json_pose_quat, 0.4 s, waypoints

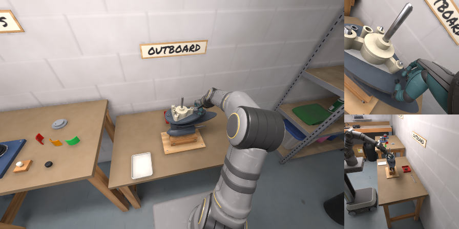R 553 -120 277, 1 0 -100, 100 2 1, 14, tips 14 21 91, 14 58 91, 6 37 62. Base. Head -12 44. Camera 20 141 816, 70 -15 -69, -21 -98 0
{"arm": {"position": [0.553, -0.120, 0.277], "rotation": [0.001, 0.700, 0.714, 0.002], "gripper": 0.014, "thumb": [0.014, 0.021, 0.091], "index": [0.014, 0.058, 0.091], "middle": [0.006, 0.037, 0.062]}, "base": [0.000, 0.000, 0.000], "head": [-0.208, 0.768]}

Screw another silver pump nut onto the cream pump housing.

{"arm": {"position": [0.554, -0.120, 0.264]}, "head": [-0.207, 0.767]}
